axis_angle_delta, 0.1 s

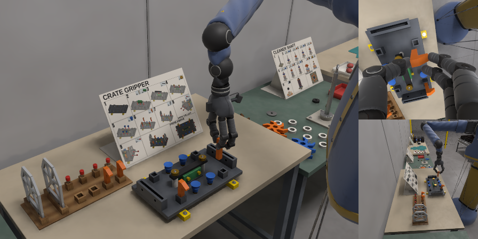R 488 -268 194, -6 5 -100, -69 72 8, 25, tips 0 -24 176, 15 29 178, -15 18 177. Base. Camera 273 826 919, 27 -82 -50, -95 -32 1

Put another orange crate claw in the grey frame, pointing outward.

position: -1.6 -1.0 -3.3; rotation: -0.13 0.99 0.02 0.5; gripper: 1.1; thumb: 0.0 0.7 -0.2; index: 0.0 -1.0 -0.3; middle: 0.0 0.0 0.0
base: 0.0 0.0 0.0
